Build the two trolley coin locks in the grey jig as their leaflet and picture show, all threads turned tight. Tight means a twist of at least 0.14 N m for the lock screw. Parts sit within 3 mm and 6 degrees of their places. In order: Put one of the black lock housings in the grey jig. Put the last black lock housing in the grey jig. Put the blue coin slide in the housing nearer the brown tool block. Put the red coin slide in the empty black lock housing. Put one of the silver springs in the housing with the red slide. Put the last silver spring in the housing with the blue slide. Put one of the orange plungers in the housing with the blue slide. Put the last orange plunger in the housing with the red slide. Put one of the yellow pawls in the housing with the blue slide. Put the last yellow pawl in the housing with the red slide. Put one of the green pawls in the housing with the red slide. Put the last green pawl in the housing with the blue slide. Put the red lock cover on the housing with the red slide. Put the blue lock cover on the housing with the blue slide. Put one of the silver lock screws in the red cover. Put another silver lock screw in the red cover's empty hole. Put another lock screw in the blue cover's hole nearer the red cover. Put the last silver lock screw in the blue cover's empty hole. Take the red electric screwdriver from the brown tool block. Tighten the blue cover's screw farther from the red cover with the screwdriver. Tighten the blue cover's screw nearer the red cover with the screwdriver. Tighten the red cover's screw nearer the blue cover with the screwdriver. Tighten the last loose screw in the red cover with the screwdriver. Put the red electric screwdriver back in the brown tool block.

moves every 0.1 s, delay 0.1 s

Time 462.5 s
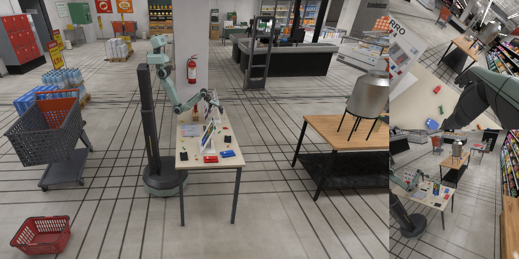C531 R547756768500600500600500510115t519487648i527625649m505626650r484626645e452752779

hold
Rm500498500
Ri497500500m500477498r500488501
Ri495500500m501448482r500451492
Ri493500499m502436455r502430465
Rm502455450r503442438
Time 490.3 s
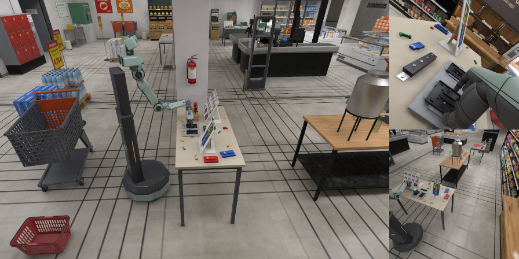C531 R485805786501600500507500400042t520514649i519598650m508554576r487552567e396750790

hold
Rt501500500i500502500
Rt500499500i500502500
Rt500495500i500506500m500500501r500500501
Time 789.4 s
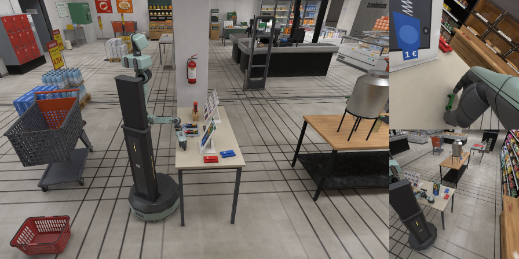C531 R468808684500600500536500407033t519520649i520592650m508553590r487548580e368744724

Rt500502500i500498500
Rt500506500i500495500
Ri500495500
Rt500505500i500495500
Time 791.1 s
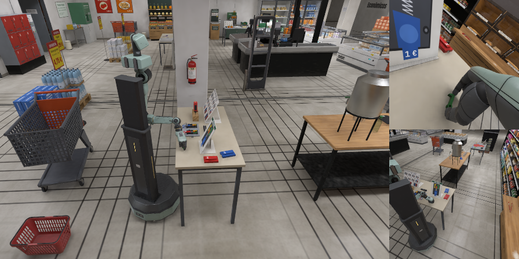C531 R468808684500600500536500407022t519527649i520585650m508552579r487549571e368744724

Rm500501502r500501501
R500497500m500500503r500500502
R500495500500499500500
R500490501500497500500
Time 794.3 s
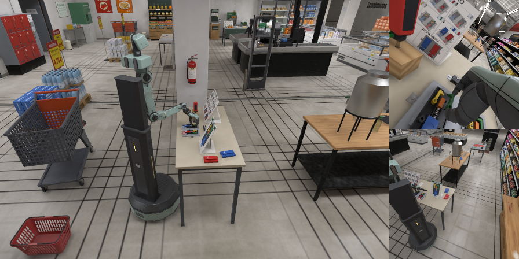C531 R494799781500600500600500506023t519527648i520584650m508553578r487550569e393745727

hold
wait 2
Rm500500501r500500501
hold
hold
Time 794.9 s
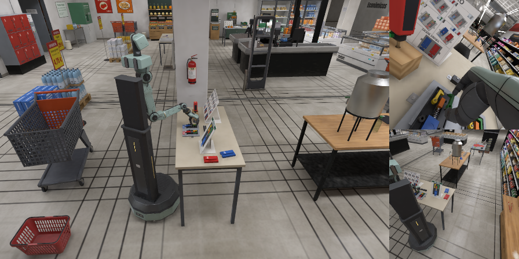C531 R494799781500600500600500506022t519527648i520585650m508552582r487550572e393745727

R500500499500499499500
R500501499
R500502499500499499500
R500503500
R500504500
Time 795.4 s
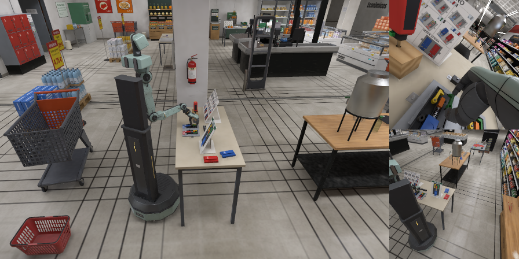C531 R494800781501600500600499507022t519527648i520585650m508552582r487550572e392745726

R500503500
R500503500
R500504500
R500504500
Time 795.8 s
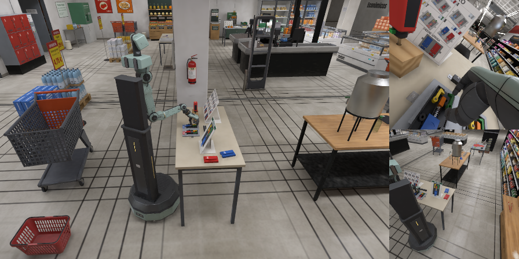C531 R494801781501600500600499507022t519527648i520585650m508552582r487550572e392745726

R500503500
R500502500
hold
R500501500
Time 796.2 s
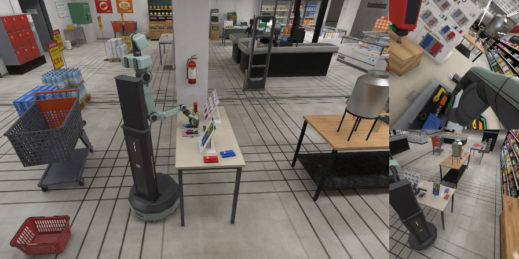C531 R494803781501600500600499507022t519527648i520585650m508552582r487550572e392745726

hold
hold
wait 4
Rt500502500i500498499
Rt499500500i500499500
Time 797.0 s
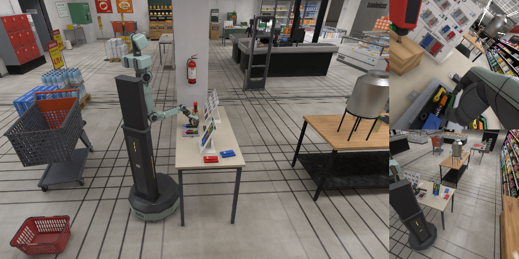C531 R494803781501600500600499507022t519527648i520585650m508552582r487550572e392745726

Rt500499500i500501500
hold
Rt500499500i500501500
Rt500499500i500502500
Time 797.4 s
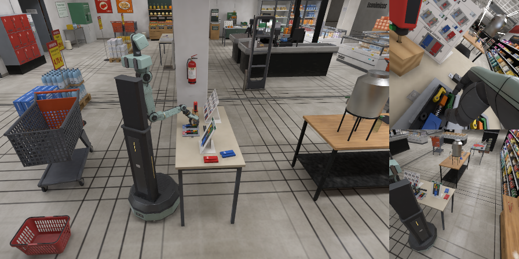C531 R494803781501600500600499507024t519525648i519586650m508552582r487550572e392745726

Rt500496500i499504500
Rt500497500i500504500m500500503r500499502
Rm500500505r500499505
Rm500500505r500499505
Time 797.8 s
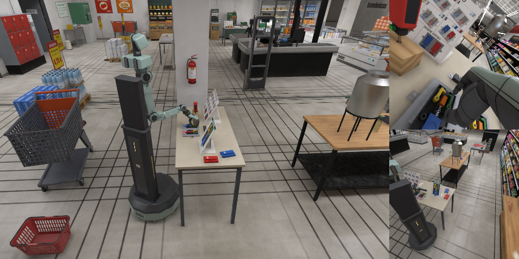C531 R494803781501600500600499507029t519522648i519590650m508552584r487549574e392745726

R500499500i500499499m500500504r500500504
R500497500r500500503
R500495500m499500502
R500494500
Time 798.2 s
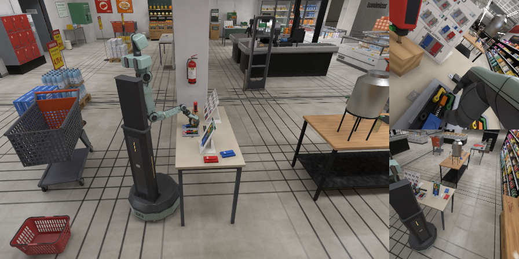C531 R494802781501600500600499507029t519522648i519589650m508552588r487549579e392745726

R500492500m500500501
R500489500
R500487500500499500500
R500485500500497500500
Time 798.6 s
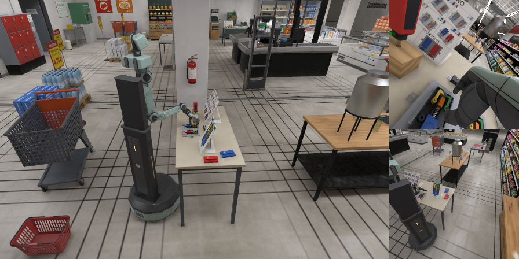C531 R494798781501600500600499507029t519522648i519590650m508552589r487549580e392745726

R500480500500495500500
R500472500500493501500
R500464500500490501500
R500456501500488500500
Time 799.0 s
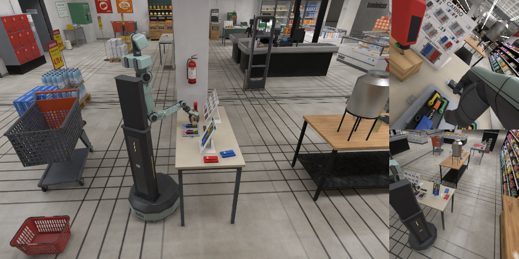C531 R494787781501600500599499516029t519522648i519590650m508552590r487549580e393745726

R500451501500487500500
R500448501500486501500
R501446503500485501500
R501446503500485501500
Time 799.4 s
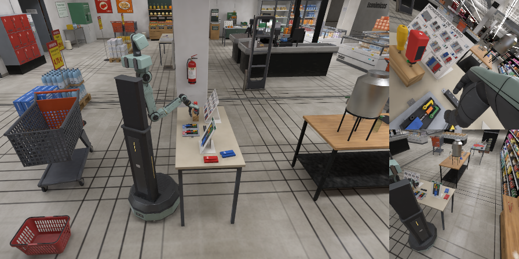C531 R494768781501600501594499534029t519522648i519590649m508552590r487549580e397745728

R500448504499486501500
R500450506499487501500
R500454508500487501500
R501459509500488501500
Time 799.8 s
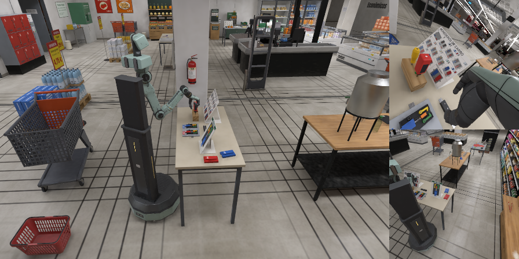C531 R494742784501600500583499555029t519522648i519590649m508552590r487549580e414741735

R501467513500490501500
R501479519500492501500
R500489521500493501500
R500496520500494501500
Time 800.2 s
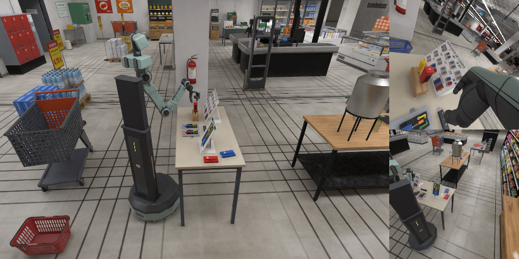C531 R494730790501600500574499567029t519522648i519590649m508552590r487549580e423736741

R500499517500495500500
R500500512500497500500
R500500507
R500499503501499500500
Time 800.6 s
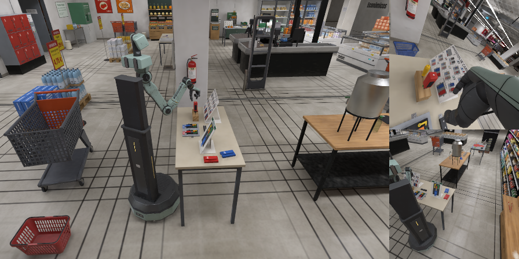C531 R494730796500600500570500571029t519522648i519590649m508552590r487549580e425735743

hold
hold
hold
Ri500502501m500500501
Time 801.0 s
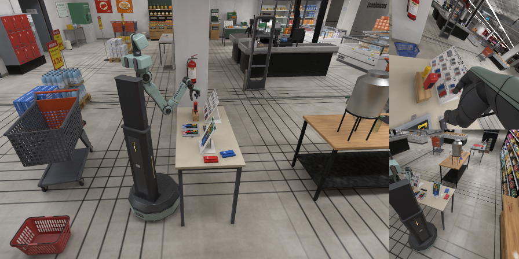C531 R494730797500600501569499572029t519522648i519590650m508552590r487549580e425735743

Rt500492502i501511502m499501510
Rt500479502i505521502m498516539
Rt501471500i509528500m497548555
Rt501477498m499563545
Rt501485497i506512498m502550519
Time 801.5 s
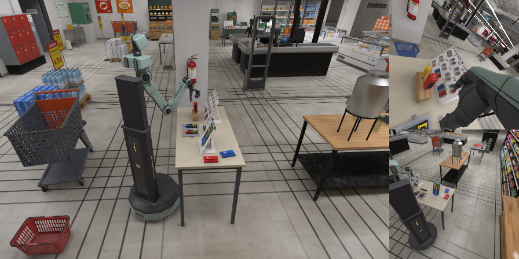C531 R494730797500600501569499572069t519502650i524612652m506568631r487549580e425735743

R500500500t500493498i503506498m503530502
Rm502514499
hold
hold
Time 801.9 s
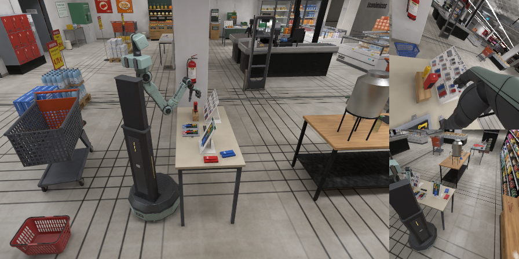C531 R494730797500600501569499572115t519487647i530621651m508625649r487549580e425735743

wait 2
Rt500507501i501501499m500497500
Rt500510501i501498499m500493500
Rt500512501i501495499m500490500
Rt500511500i500493498m500490500
Rt500511500i500492499m500490500
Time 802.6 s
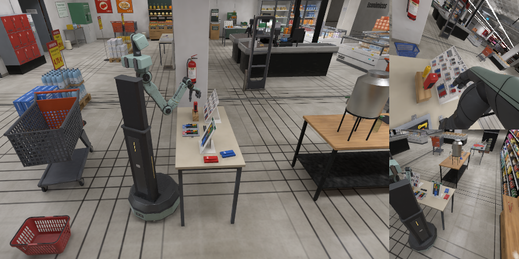C531 R494730797500600501569499572098t520499649i531615650m508617649r487549580e425735743

Rt500510500i500491500m500490501
Rt500510500i500490500m500489500
Rt500511500i500489500m500489500
Rt500510500i500489500m500489500
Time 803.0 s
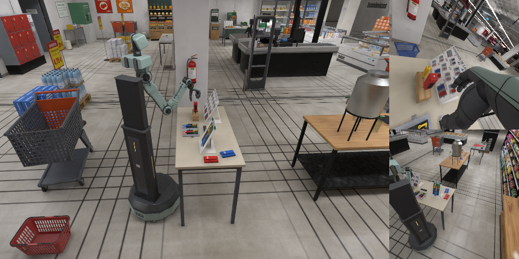C531 R494730797500600501569499572069t520514649i531601650m508602650r487549580e425735743

Rt500510500i500490500m500489500
Rt500508500i500490500m500489500
Rt500500499i500499500m500499500
Rt500504499i500497499m500498499r500500497
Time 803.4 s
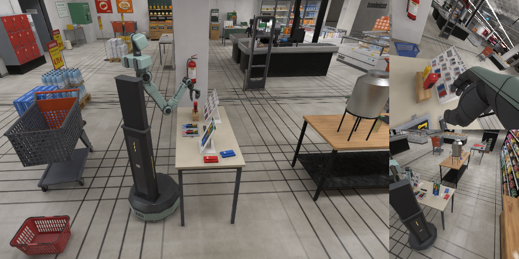C531 R494730797500600501569499572049t520522648i531591650m508591650r487549580e425735743

Rt499500500i500498500m500498500r500499500
Rt500499500i500500501m500499500r500500501
Rt500502500i500499500m500498500r500500501
Rt500501500i500499500m500499500r500500501
Rm500499500
Rt500504500i500497500m500498500r500500498
Rt500500501i500499500m500499500r500501500
Rt500501500i500499500
Rt500499500r500500501
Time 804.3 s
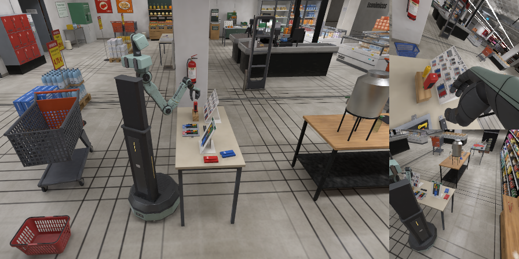C531 R494730797500600501569499572042t519526649i531587650m508587649r487549579e425735743

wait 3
B496500503
B489500509
B482500516
B475500522
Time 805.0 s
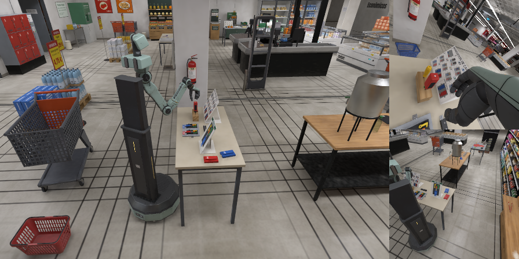C531 R492730797500600500568500573042t519525648i531587650m508587649r487549580e422735741

B468499527
R499499499 B462499532
B457499535
B452498540
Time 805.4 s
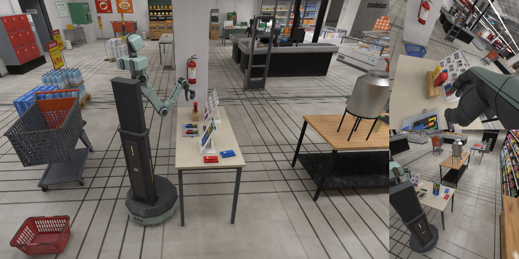C531 R479730793500600500563500578042t519525648i531587650m508587649r487549580e415735733

R499499499 B448498545
B444498546
B440497548
R500500499 B438497551
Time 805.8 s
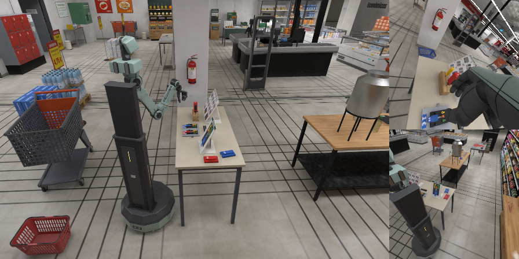C531 R458730785500600500552500585042t519525648i531587650m508587649r487549580e402735717

B438497550
B438497550
B438497551
B439497550
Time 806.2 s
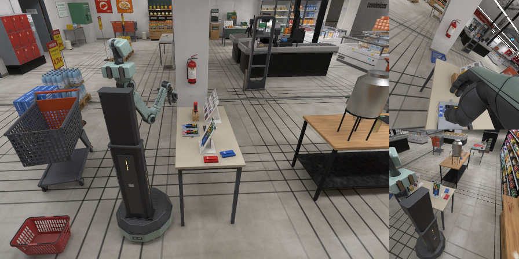C531 R434730771500600501538499593042t519525648i531587650m508587649r487549580e390735695

B441497548
B444497545
B448498542
B453498538
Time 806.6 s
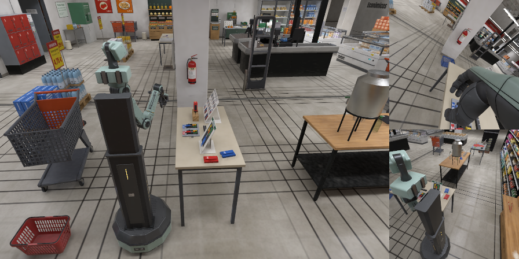C531 R411729752500600501521499598042t519525648i531587650m508587649r487549580e381735667

B458498535
B463498530
B469499523
R501500501 B476499518
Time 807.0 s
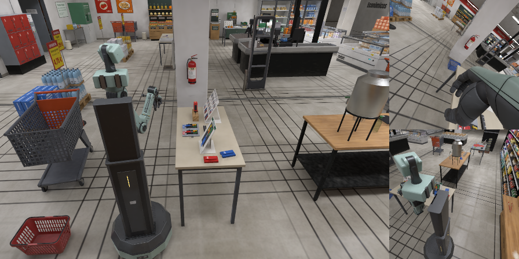C531 R399730739500600501511499599042t519525648i531587650m508587649r487549580e378735653

R502501501 B483499514
B490499508
hold
hold
